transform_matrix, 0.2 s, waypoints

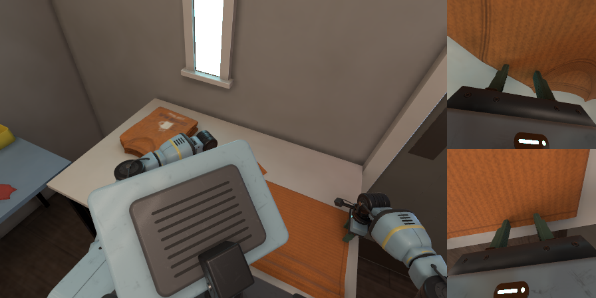R 630 -326 27, 1 0 -100, 100 0 1, 49. L 642 291 26, 0 0 -100, -100 0 0, 52. Base. Camera 14 -27 887, 67 26 -70, 41 -91 5
right matrix: -0.002 1.000 0.008 0.630 1.000 0.002 0.005 -0.326 0.005 0.008 -1.000 0.027; gripper: 0.049
left matrix: -0.003 -1.000 0.001 0.642 -1.000 0.003 -0.001 0.291 0.001 -0.001 -1.000 0.026; gripper: 0.052
base: 0.000 0.000 0.000

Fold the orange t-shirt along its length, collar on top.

right matrix: -0.002 1.000 0.009 0.631 1.000 0.002 0.004 -0.327 0.004 0.009 -1.000 0.024
left matrix: -0.004 -1.000 0.003 0.644 -1.000 0.004 -0.001 0.291 0.001 -0.003 -1.000 0.023
